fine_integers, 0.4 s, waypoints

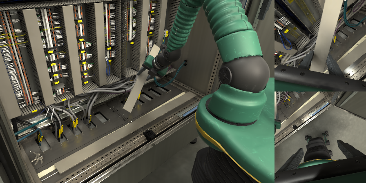R 367 -101 647, 0 0 -100, 0 -100 0, 110. L 602 230 317, 68 17 -71, -36 -77 -52, 44. Base. Camera -269 598 812, 79 -30 -53, -33 -94 4
36743,-10126,64685,31398,1,-16,11000,60188,23043,31663,-24766,7690,-9034,4374,0,0,0

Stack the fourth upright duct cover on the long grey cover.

36736,-10128,64686,31401,2,-18,11000,59218,23180,23519,-25190,12379,-4814,3390,-1,-1,-1
